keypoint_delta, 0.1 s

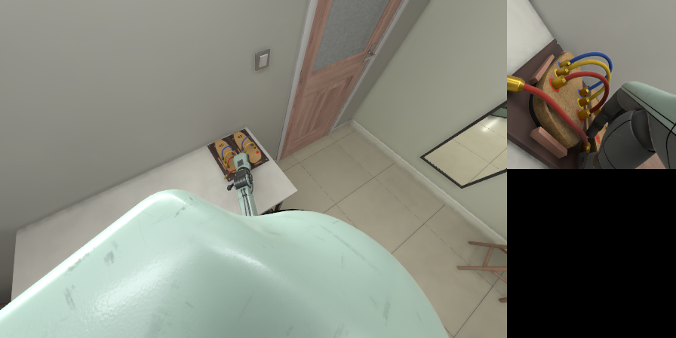R -50 867 535, 28 85 45, -39 -33 86, 13, tips 19 34 148, 21 79 150, 8 52 90, -14 48 80. Base. Head 43 60. Camera 1721, 0 87 50, 100 0 0

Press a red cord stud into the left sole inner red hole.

R500501500499499503502502496t501501500i500499500m500500500r500500500 B500500500
